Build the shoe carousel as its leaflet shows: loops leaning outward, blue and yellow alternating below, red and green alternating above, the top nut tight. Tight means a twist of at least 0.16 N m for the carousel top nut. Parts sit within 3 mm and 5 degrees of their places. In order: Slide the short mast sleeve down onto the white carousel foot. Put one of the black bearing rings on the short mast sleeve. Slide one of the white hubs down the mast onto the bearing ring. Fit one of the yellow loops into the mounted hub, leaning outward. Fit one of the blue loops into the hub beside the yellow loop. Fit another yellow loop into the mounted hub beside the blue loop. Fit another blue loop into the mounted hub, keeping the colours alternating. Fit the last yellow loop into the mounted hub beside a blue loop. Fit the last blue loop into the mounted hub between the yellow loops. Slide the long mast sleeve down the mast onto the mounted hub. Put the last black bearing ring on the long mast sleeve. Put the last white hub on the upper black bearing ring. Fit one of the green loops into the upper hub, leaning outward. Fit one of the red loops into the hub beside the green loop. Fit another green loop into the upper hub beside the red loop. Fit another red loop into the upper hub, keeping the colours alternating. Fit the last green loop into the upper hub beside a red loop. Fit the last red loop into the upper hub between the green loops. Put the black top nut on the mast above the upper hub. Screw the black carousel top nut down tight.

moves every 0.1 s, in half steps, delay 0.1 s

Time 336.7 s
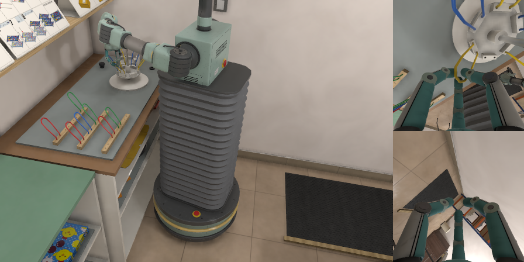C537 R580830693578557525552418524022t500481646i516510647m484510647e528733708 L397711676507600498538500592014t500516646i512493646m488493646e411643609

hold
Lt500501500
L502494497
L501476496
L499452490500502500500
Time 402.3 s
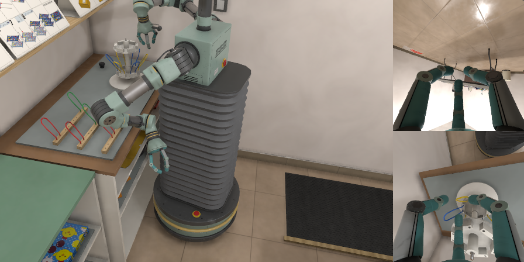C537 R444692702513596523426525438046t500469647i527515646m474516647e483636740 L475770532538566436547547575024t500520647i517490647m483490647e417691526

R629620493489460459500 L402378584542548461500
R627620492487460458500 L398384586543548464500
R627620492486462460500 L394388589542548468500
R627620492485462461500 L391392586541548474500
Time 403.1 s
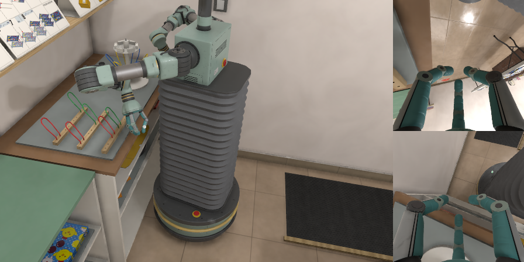C537 R483730700543587522472536411046t500469647i527515646m473516647e491661745 L443737558533580450587495549024t500520647i517490647m483490647e407655529

R626622497477464466500 L369414579537540502500
R626622497477464466500 L367420575535538509500
R627620499476466467500 L363422575535536513500
R627620499474466466500 L362426572533536519500
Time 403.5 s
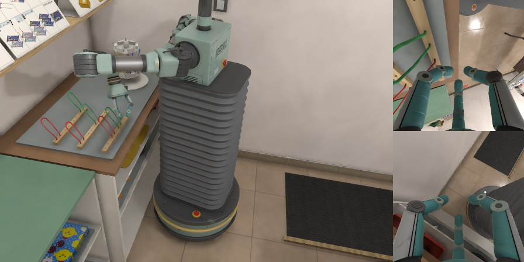C537 R502749699555581522496529404046t500469647i527515646m473516647e497675745 L423724571523589461595487527024t500520647i517490647m483490647e406641530

R627622499473468468500 L360428571532536521500
R627622499470468469500 L360430571530534524500
R627622499470470469500 L359430570530534524500
R627622499469470470500 L359430570529534526500
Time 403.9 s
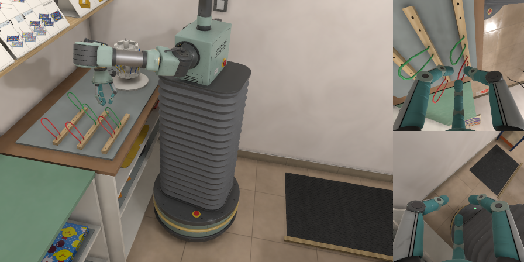C537 R524770699566572521520511403046t500469647i527515646m473516647e504691742 L398712584507597476600495505024t500520647i517490647m483490647e407631533

R629622501469470470500 L359434570527534528500
R627622499466472471500e531586456 L359442573525534528500
R625622498468472472500 L360458578524530530500
R623624495467472474500 L366490584522522529500
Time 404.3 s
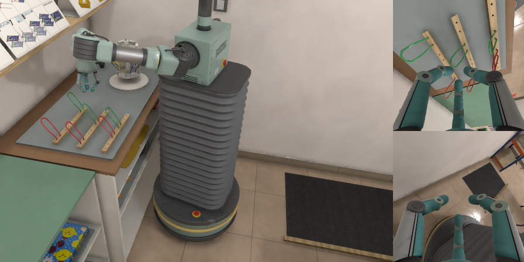C537 R544789699574564521535490407046t500469647i527515646m473516647e509705736 L376703596490599490599508487024t500520647i517490647m483490647e406628538

R622626489468472476500 L374524590520514525500
R619628482469472482500 L391554586517508521500e470554578
R615628477468472486500 L410570575515504517500e472558580
R608624473471474490500 L438572555e479558561
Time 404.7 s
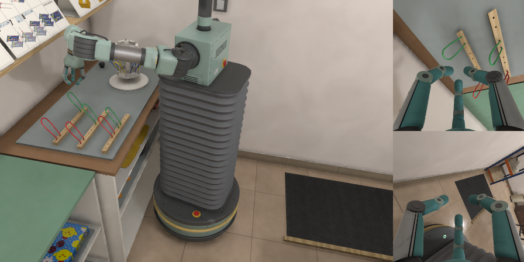C537 R562809697579557522545470416046t500469647i527515646m473516647e516720724 L356706610478598501596522481024t500520647i517490647m483490647e402635550

R601616470472474491500 L460566531
R581598474477478495500 L481548514
R564574479483484496500
R539544487
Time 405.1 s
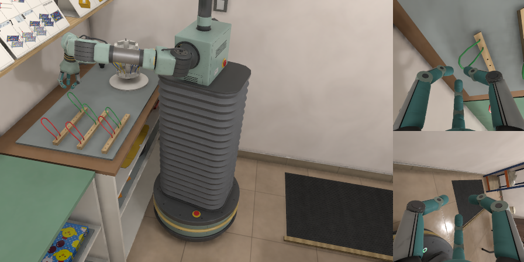C537 R577826693579557524553456428046t500469647i527515646m473516647e524732709 L349716615475597505595526481024t500520647i517490647m483490647e400641555

L501502498
R507508497497498501500
hold
R500500500
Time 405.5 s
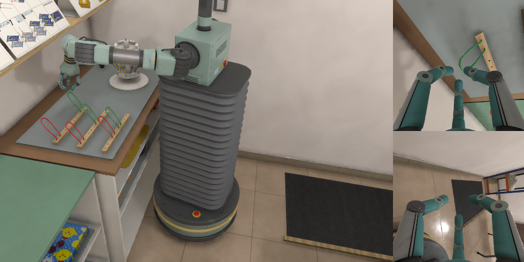C537 R580830692579557524555454431046t500469647i527515646m473516647e526733706 L349717615474597505595526481024t500520647i517490647m483490647e400641555

hold
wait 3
R499500502 L503494499
hold
hold
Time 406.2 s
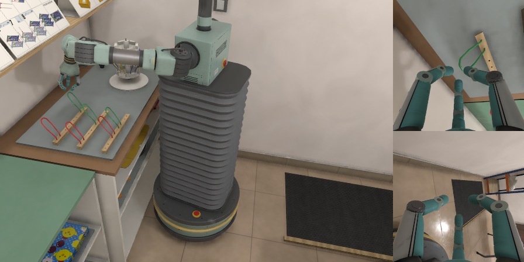C537 R580831693578557524555453431046t500469647i527515646m473516647e526734706 L349716615474597505595526481024t500520647i517490647m483490647e400641554

hold
hold
L501516496500498500500
L497532493
L493546493
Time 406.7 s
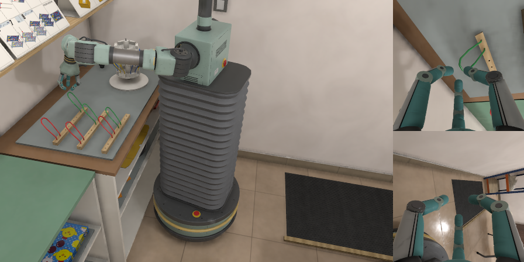C537 R580831693578557524555453431046t500469647i527515646m473516647e526734706 L349717615474597505595526482024t500520647i517490647m483490647e400641554

L491546496
L494534498
hold
hold
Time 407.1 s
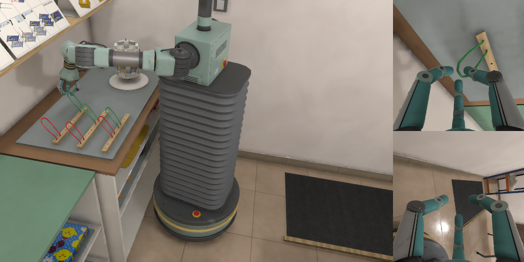C537 R580831692578557524555453431046t500469647i527515646m473516647e526734706 L347724615475597505595526482024t500520647i517490647m483490647e400646556

hold
hold
L501500498t500494500i496502500m504502500
hold
L500500500t500494500i496502500m504502500
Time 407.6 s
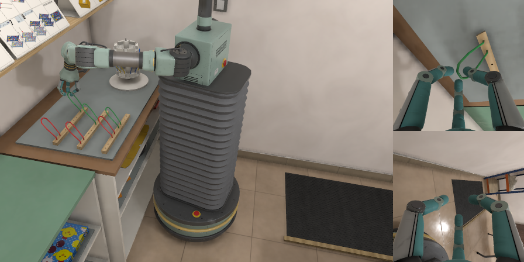C537 R580831692578557524555453431046t500469647i527515646m473516647e526734706 L347725615474597505595526482020t500517647i516491647m484491647e400646556

L502500501t500494500i495502500m505502500
L502500501t500494500i496502500m504502500
L503500499t500494500i495503500m505503500
L501500498t500499500i495503500m505503500
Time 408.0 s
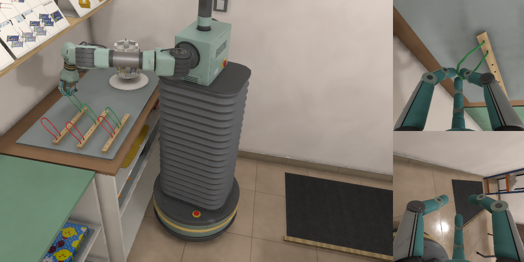C537 R580831693578557524555453431046t500469647i527515646m473516647e526734706 L347725615474597505595526482008t500511647i511493647m489493647e400647556

L501498498t500498499i499501500m501501500
L504482498t500494497i496503497m504503497
L511464498t500492496i494504495m506504495
L533444493
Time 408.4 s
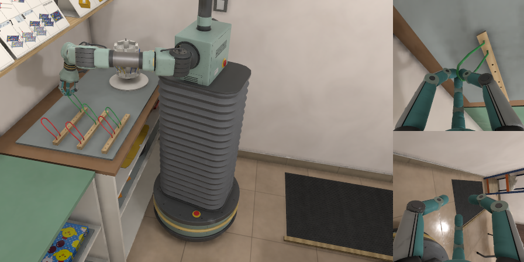C537 R580831693578557524555453431046t500469647i527515646m473516647e526734706 L347725615474597505595526482001t500508646i507495646m493495646e400647556

L555432493503496499500i495503497
L573422505507476497500t500495498
L583416526510452495500t500502501i499501502m501501502
L589414558516422494500
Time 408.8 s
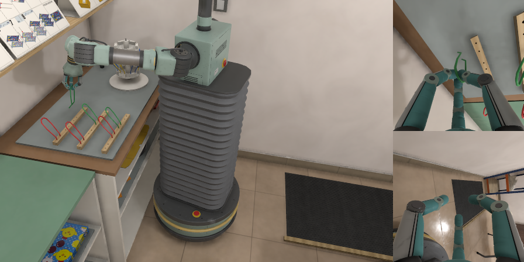C537 R580831692578557524555453431046t500469647i527515646m473516647e526734706 L355715614474597505596526488000t500507646i507496645m493496645e401640551

L593416585519400493500i497502501m503502501
L596416601522384493500t500496499i497502498m503502498
L598414610523378494500t500492497i493504495m507504495
L600412611523376494500i492504495m508504495
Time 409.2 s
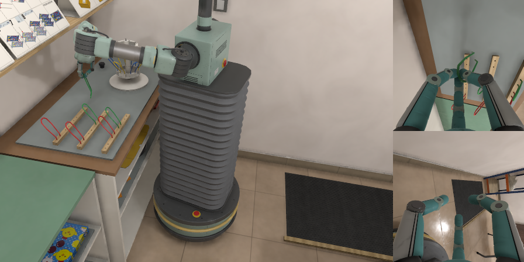C537 R580831693578557524555453431046t500469647i527515646m473516647e526734706 L368702627476597502590521539000t500508647i507496647m493496647e401633557

L601412609522378495500t500493497
L600410606522380495500
L599408605522386493500
L596404601520392492500t500494497
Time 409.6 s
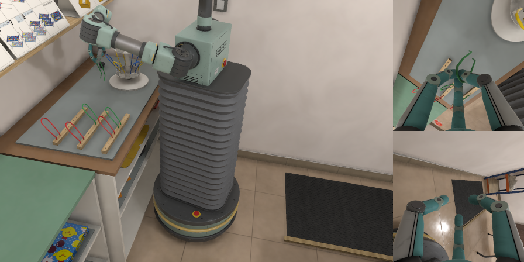C537 R580831693578557524555453431046t500469647i527515646m473516647e526734706 L383689643478598499548512587000t500507647i506496647m494496647e403626572

L596402598521398490500
L595398596519402489500
L596396594519406486500
L593396595514412485500
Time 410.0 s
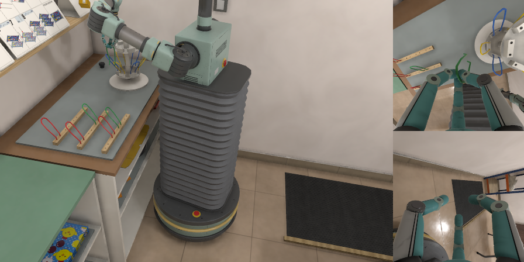C537 R580831693578557524555453431046t500469647i527515646m473516647e526734706 L400672661485599499490499600000t500507647i506496647m494496647e410618591

L591400598513418484500
L587410605508430484500
L580422607507440483500
L567440599503454485500
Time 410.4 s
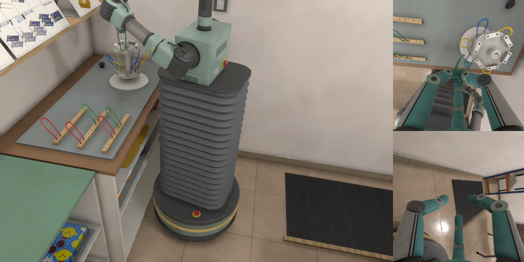C537 R580831693578557524555453431046t500469647i527515646m473516647e526734706 L412660675493600500455497589000t500507647i506496647m494496647e417613603

L550458585503466488500
L526486562501478491500
L506512545
L495530526
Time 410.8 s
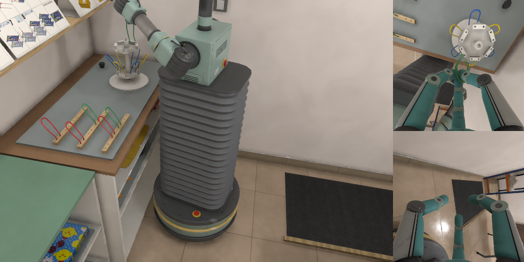C537 R580831693578557524555453431046t500469647i527515646m473516647e526734706 L419654688500600500439500579000t500507647i506496647m494496647e430610619

L494536513
L498526503
L501514498502500501500
hold
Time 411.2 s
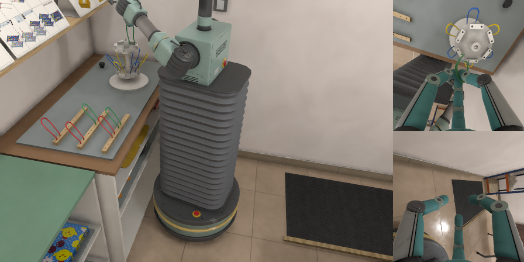C537 R580831693578557524555453431046t500469647i527515646m473516647e526734706 L418659691500600500438500579000t500507647i506496647m494496647e431614623

hold
L502498497
hold
hold
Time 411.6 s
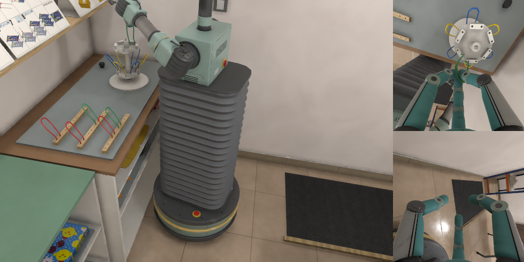C537 R580831693578557524555453431046t500469647i527515646m473516647e526734706 L419659691500600500438500579000t500507647i506496647m494496647e430615622

hold
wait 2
L502498494
L500498493
hold
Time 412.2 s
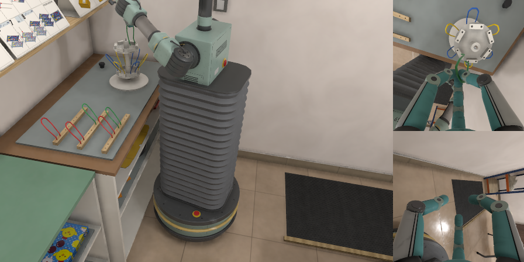C537 R580831693578557524555453431046t500469647i527515646m473516647e526734706 L419659691500600500438500579000t500507647i506496647m494496647e430615622

hold
hold
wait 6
L503502495499500502500
L503506492497498505500
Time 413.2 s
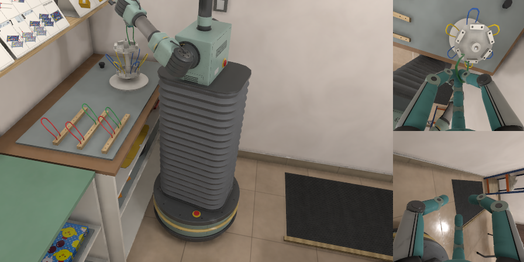C537 R580831693578557524555453431046t500469647i527515646m473516647e526734706 L418659691500600500438500579000t500507647i506496647m494496647e430615622

L505510489496498507500e495510504
L504510486493498510500
L504510486495498508500
L503510488495498508500
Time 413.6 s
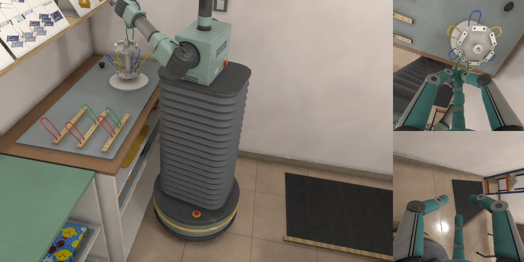C537 R580831693578557524555453431046t500469647i527515646m473516647e526733706 L418661689496600497438499578000t500507647i506496647m494496647e429615622

L504512491
L503512492
hold
L501504496
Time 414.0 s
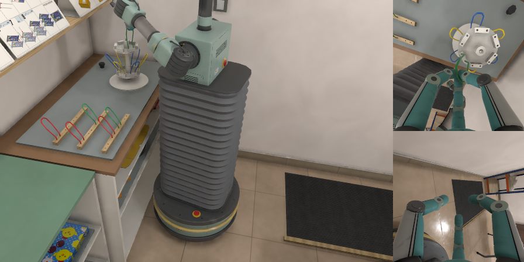C537 R580831693578557524555453431046t500469647i527515646m473516647e526733706 L419663689494600496437499578000t500507647i506496647m494496647e429616622

hold
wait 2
L507500493
L514502485
L523506477
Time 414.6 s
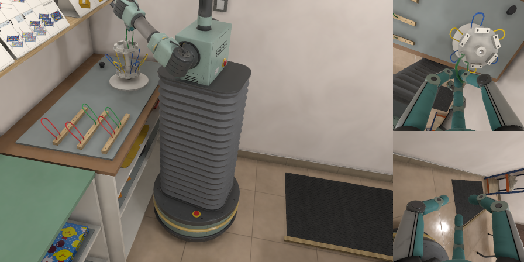C537 R580831693578557524555453431046t500469647i527515646m473516647e526733706 L419664688493600496437499578000t500507647i506496647m494496647e428616621

L530510469
L533514464
L534518463
L529522466498500499500
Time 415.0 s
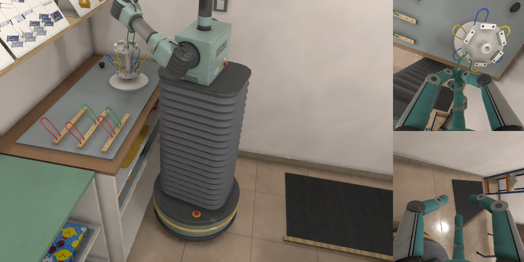C537 R580831693578557524555453431046t500469647i527515646m473516647e526733706 L422666685493600496437499578000t500507647i506496647m494496647e425616617

L522524474
L514524483
L506524487500502500500
L489516483500518500500
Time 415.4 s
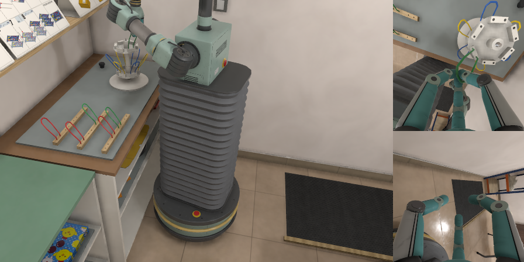C537 R580831693578557524555453431046t500469647i527515646m473516647e526733706 L426669681493600495437500578000t500507647i506496647m494496647e421618614

L470510476500538500500
L443502467500564500500
L421498463500586500500
L404496468500600500500
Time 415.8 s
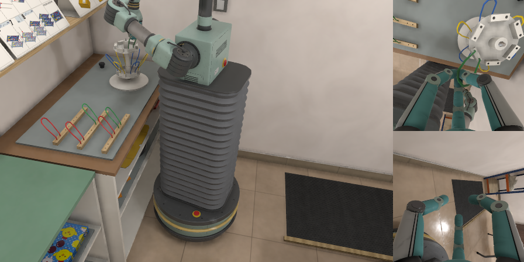C537 R580831693578557524555453431046t500469647i527515646m473516647e526733706 L421672678493600497455500589000t500506647i506497647m494496647e418619609

L394496479500608500500
L392498494500610500500
L392498508502610501500
L401498519502602501500
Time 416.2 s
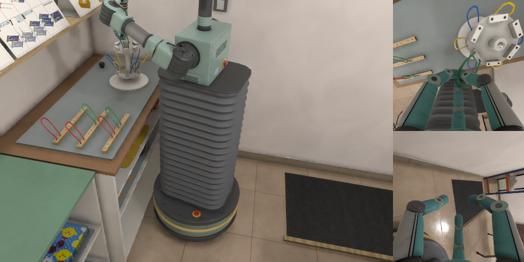C537 R580831693578557524555453431046t500469647i527515646m473516647e526733706 L405672675493600501508500600000t500506647i506497647m494496647e416619605

L421498522502584501500
L470498506501534503500
L516496487501488503500
L533496479501468503500
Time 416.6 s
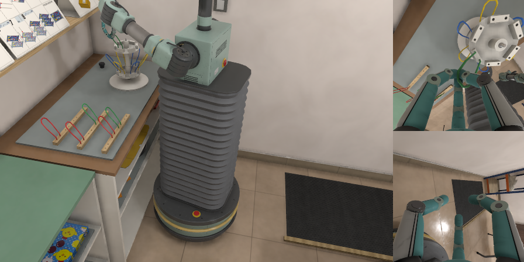C537 R580831693578557524555453431046t500469647i527515646m473516647e526733706 L394672679494600504545499589000t500506647i506497647m494496647e417620608

hold
L514496490
hold
L504498498
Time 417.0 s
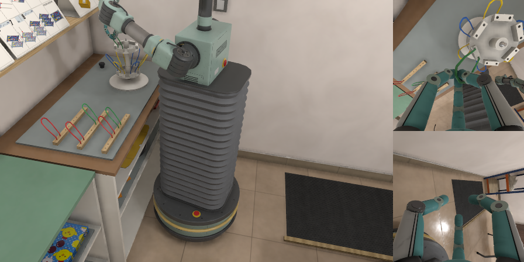C537 R580831693578557524555453431046t500469647i527515646m473516647e526733706 L398672676492600503533500594000t500507647i506496647m494496647e416619605

hold
hold
hold
Lt500496498i496503497m504503497
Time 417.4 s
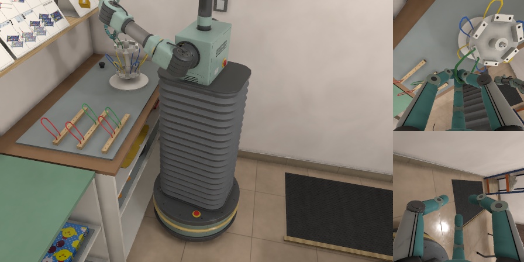C537 R580831693578557524555453431046t500469647i527515646m473516647e526733706 L398672676492600503532500595000t500507647i506496647m494496647e416619605

Lt500500499i499501499m501501499
Lt500508500i506497500m494497500
Lt500512500i510494500m490495500
Lt500511500m490495500
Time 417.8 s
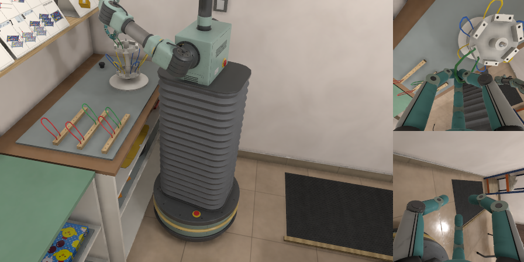C537 R580831693578557524555453431046t500469647i527515646m473516647e526733706 L398672676492600503532500595002t500509647i508496647m492495647e416619605

Li507496500
Lm497498500
hold
L502494497
